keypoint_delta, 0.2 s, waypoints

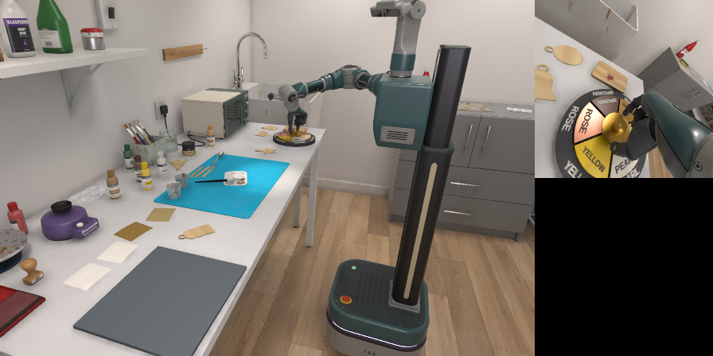R 136 500 1680, 0 100 0, 53 0 85, 36, tips 15 12 125, 15 82 125, 7 43 69, -10 41 60, -22 40 54. Base. Camera 554, 0 41 91, 100 -1 0

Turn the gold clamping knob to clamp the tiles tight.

R495502490493500487508500511t500491500i500509500m499500504r500498503l501499503 B500500500
